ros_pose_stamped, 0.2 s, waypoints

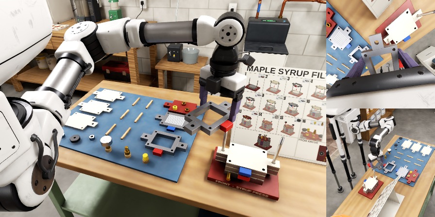R 641 -265 214, 1 1 -100, -45 -89 -1, 90. Base. Camera 130 -317 567, 76 32 -57, 37 -93 -3
pose: {position: {x: 0.6410, y: -0.2646, z: 0.2144}, orientation: {x: -0.972, y: 0.233, z: -0.002, w: 0.005}}
gripper: {position: 0.0896}
base: {forward: 0.0000, left: 0.0000, turn_left: 0.000}

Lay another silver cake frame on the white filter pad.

pose: {position: {x: 0.6385, y: -0.2995, z: 0.2164}, orientation: {x: -0.920, y: 0.391, z: -0.003, w: 0.004}}
gripper: {position: 0.0779}
base: {forward: -0.0001, left: 0.0000, turn_left: 0.000}
